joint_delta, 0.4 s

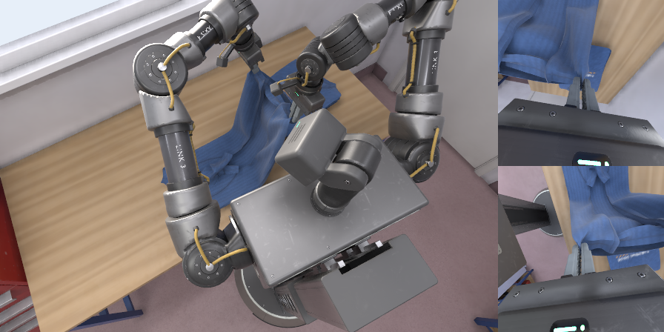R joints 131 25 -89 136 -64 35 -63, 330 -105 332, -1 13 -99, 100 10 0, 4. L joints 120 -4 -101 71 -69 34 89, 548 -80 329, 3 -27 -96, 99 10 0, 6. Torso joints 715. Base. Camera -38 202 1021, 38 -16 -91, -43 -90 -2

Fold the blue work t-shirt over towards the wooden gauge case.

R480399514463514463563496 L490590519613484466511498 B500500500
